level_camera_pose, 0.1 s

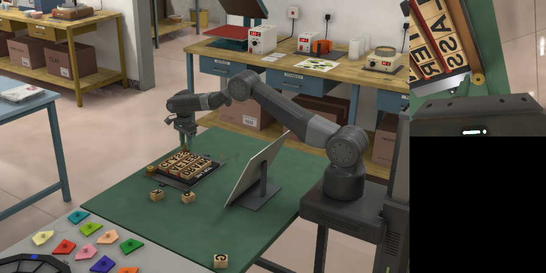R -108 982 1948, -1 100 0, -65 0 76, 35. Base. Camera 1024, -1 43 90, 100 2 0
R473746737499600500435500576035 B500500500

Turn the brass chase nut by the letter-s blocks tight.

R473746737500600499406500534035
